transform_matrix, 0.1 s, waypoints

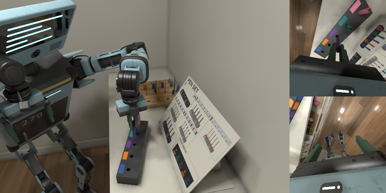R 347 -115 1065, 0 0 -100, 0 -100 0, 110. L 520 178 959, 0 0 -100, 50 86 0, 11. Base. Camera 952 -259 1489, -54 65 -54, 79 62 -4
right matrix: 1.000 0.000 0.000 0.347 0.000 -1.000 0.000 -0.115 0.000 0.000 -1.000 1.065; gripper: 0.110
left matrix: -0.863 0.505 -0.004 0.520 0.505 0.863 -0.002 0.178 0.003 -0.004 -1.000 0.959; gripper: 0.011
base: 0.000 0.000 0.000

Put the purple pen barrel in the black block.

left matrix: -0.866 0.500 -0.002 0.520 0.500 0.866 -0.006 0.175 -0.001 -0.007 -1.000 0.953; gripper: 0.000
